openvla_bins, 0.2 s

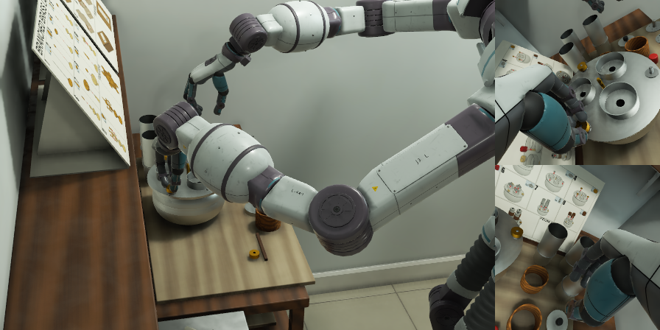R -113 -161 2128, 0 85 52, -100 -3 5, 32, tips 21 31 153, 34 84 155, 9 84 154. L -191 42 1871, -1 86 51, 44 47 -77, 9, tips 22 -43 153, 34 -73 155, 9 -72 155. Base. Camera 1174, 1 -85 -52

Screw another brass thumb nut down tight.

128 128 128 128 128 128 69 128 128 128 128 128 128 128 128 128 129 125 127 127 81 100 28 128 128 128 128 128 128 128 127 128 128 128 128
